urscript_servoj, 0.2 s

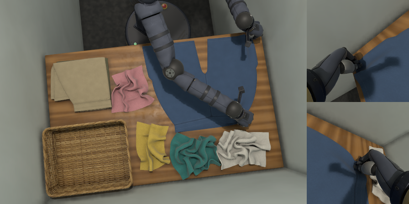R joints 61 29 -42 46 59 -58 -15, 740 -315 19, 0 0 -100, 95 30 0, 0, tips 13 52 123, 23 52 126, 2 49 125, -12 48 122, -28 50 109. L joints 35 -1 -42 93 -15 -113 72, 548 54 18, 0 0 -100, -76 -65 0, 0, tips 13 -49 123, 21 -51 126, 3 -48 125, -13 -48 122, -28 -50 109. Torso joints 640. Base. Camera 405 -614 1169, -6 8 -100, 80 59 0
servoj([1.0630, 0.5015, -0.7315, 0.7987, 1.0216, -1.0039, -0.2653]) # right
rq_move(255) # right
set_thumb([0.013, 0.052, 0.123]) # right
set_index([0.023, 0.052, 0.126]) # right
set_middle([0.002, 0.049, 0.125]) # right
set_ring([-0.012, 0.048, 0.122]) # right
set_little([-0.028, 0.050, 0.109]) # right
servoj([0.6116, -0.0204, -0.7314, 1.6281, -0.2703, -1.9711, 1.2500]) # left
rq_move(255) # left
set_thumb([0.013, -0.049, 0.123]) # left
set_index([0.021, -0.051, 0.126]) # left
set_middle([0.003, -0.048, 0.125]) # left
set_ring([-0.013, -0.048, 0.122]) # left
set_little([-0.028, -0.050, 0.109]) # left
set_torso([0.640])
set_base([0.000, 0.000, 0.0000])

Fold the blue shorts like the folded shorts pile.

servoj([1.0707, 0.5028, -0.7309, 0.8046, 1.0197, -1.0141, -0.2598]) # right
rq_move(254) # right
set_thumb([0.015, 0.041, 0.125]) # right
set_index([0.022, 0.052, 0.126]) # right
set_middle([0.003, 0.051, 0.126]) # right
set_ring([-0.012, 0.053, 0.122]) # right
set_little([-0.028, 0.055, 0.109]) # right
servoj([0.6194, -0.0228, -0.7276, 1.6356, -0.2696, -1.9841, 1.2429]) # left
set_thumb([0.015, -0.043, 0.124]) # left
set_index([0.021, -0.052, 0.126]) # left
set_middle([0.004, -0.051, 0.125]) # left
set_ring([-0.013, -0.052, 0.122]) # left
set_little([-0.028, -0.054, 0.109]) # left
set_base([0.000, 0.000, 0.0005])
